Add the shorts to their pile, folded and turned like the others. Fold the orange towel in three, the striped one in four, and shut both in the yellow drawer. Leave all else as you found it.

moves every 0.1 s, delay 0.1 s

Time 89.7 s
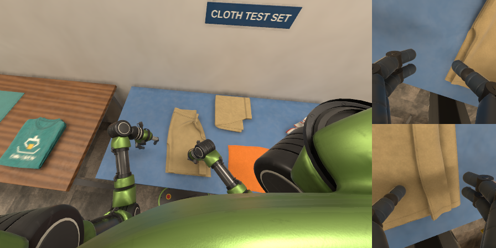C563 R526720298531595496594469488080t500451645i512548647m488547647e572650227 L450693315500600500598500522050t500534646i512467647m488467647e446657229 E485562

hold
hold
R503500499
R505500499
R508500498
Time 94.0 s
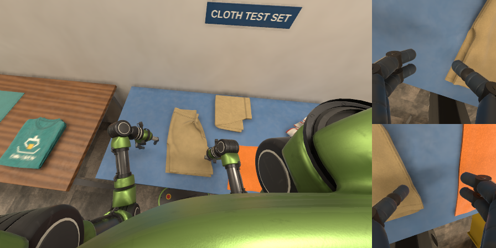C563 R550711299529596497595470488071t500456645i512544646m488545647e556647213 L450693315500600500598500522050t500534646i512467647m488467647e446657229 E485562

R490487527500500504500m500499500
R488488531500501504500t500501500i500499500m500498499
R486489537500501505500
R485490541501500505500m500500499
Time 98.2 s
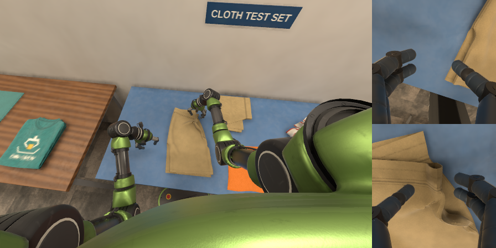C563 R523718379500600499598500478055t500464645i512536647m488536647e549651290 L450693315500600500598500522050t500534646i512467647m488467647e446657228 E485562

R500514499
R500512499501503500500
R500509499
hold
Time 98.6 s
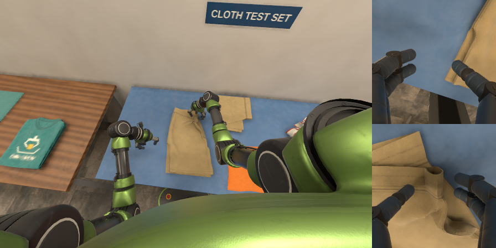C563 R523723379500600500597500475055t500464645i512536647m488536647e549651290 L450693315500600500598500522050t500534646i512467647m488467647e446657228 E485562

R500502499500501500500
hold
Rt500503500i500498500m500498500
Rt500512498i500491499m500491499
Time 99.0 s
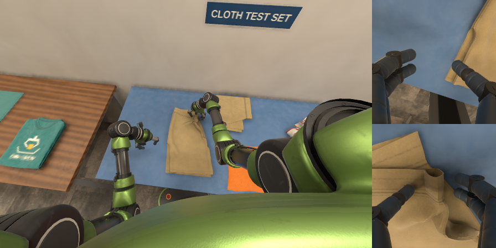C563 R523724379500600500596500474055t500464645i512536647m488536647e549651290 L450693315500600500598500522050t500534646i512467647m488467647e446657228 E485562

Rt500504500i500497500m500497500
Rt500513497i500489498m500489498
Rt500498501i500500501m500500501
Rt500497501
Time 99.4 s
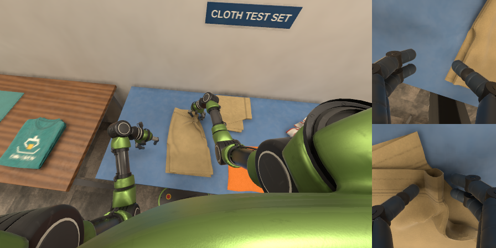C563 R523724379500600500596500473037t500474644i512528646m488528646e549651290 L450693315500600500598500522050t500534646i512467647m488467647e446657228 E485562

Rt500496502i500501501m500501501
Ri500499500
Rt500503499i500497499m500497499
Rt500513496i500490497m500490497
Rt500505499i500496499m500496499
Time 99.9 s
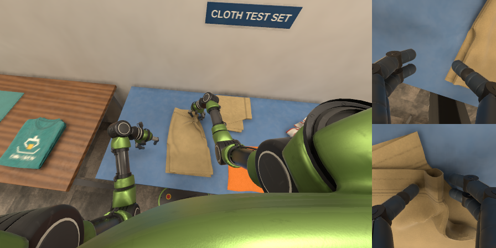C563 R523724379500600500596500473039t500471645i512528646m488528646e549651290 L450693315500600500598500522050t500534646i512467647m488467647e446657228 E485562

Rt500514496i500489498m500490498
Rt500497502i500502502m500502502
Rt500505499i500496500m500495500
Rt500496503i500501502m500500502
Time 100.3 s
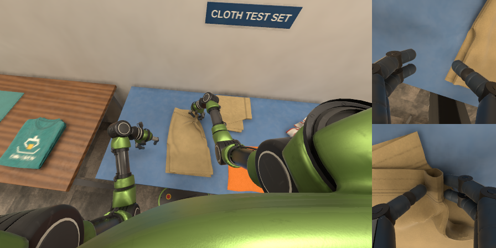C563 R523724379500600500596500473024t500480643i512521646m488521646e549651290 L450693315500600500598500522050t500534646i512467647m488467647e446657228 E485562

Rt500506499i500494499m500495499
Rt500517494i500486496m500487496
Rt500498501i500500501m500501500
Rt500498502i500501501m500501501
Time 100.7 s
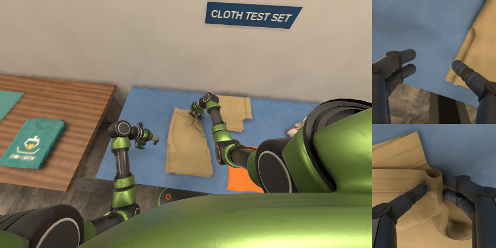C563 R523724379500600500596500473007t500489642i512513644m488514644e549651290 L450693315500600500598500522050t500534646i512467647m488467647e446657228 E485562

Rt500501501i500498500m500498500
Rt500514494i500488496m500488496
Rt500523488i500481492m500481492
Rt500522487i500481492m500481492
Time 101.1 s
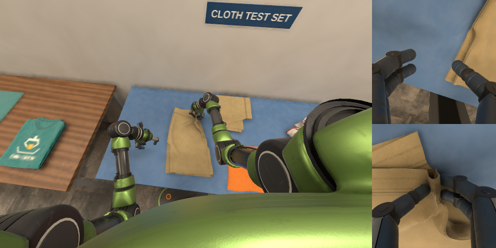C563 R523724379500600500596500473000t500492641i512510644m488510643e549651290 L450693315500600500598500522050t500534646i512467647m488467647e446657228 E485562

R500500499t500517490
Rm500486494
Rt500518490i500485493m500486494
hold
Rm500485494
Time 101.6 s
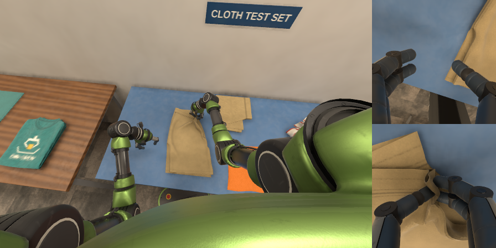C563 R523724379500600500596500473000t500495641i512507644m488506643e549651290 L450693315500600500598500522050t500534646i512467647m488467647e446657228 E485562

Ri500484493m500485493
hold
Rt500519489
Ri500484492m500485493
hold
hold
Rm500484492
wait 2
R500497500500499500500
R499495500
R498492501500498500500
R498491502500498500500
R497490503500498500500
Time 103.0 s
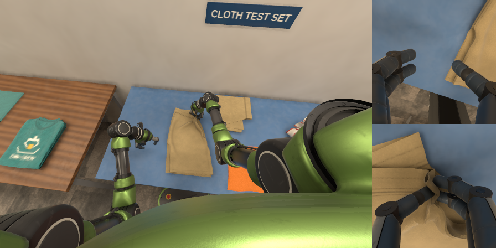C563 R522723379500600500597500475000t500495641i512507644m488506643e549650291 L450693315500600500598500522050t500534646i512467647m488467647e446657228 E485562

R497490503500497500500
R497490504
R497490505501497500500
R496491506501497500500
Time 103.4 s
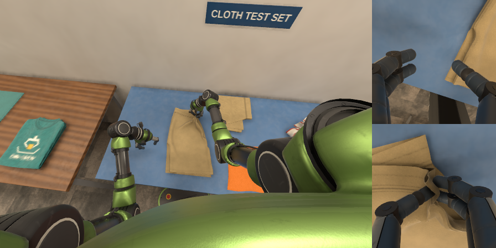C563 R522720381500600500597500477000t500495641i512507644m488506643e549650292 L450693315500600500598500522050t500534646i512467647m488467647e446657228 E485562

R496492506500496500500
R495493508500496500500
R494494509
R493494511500497500500
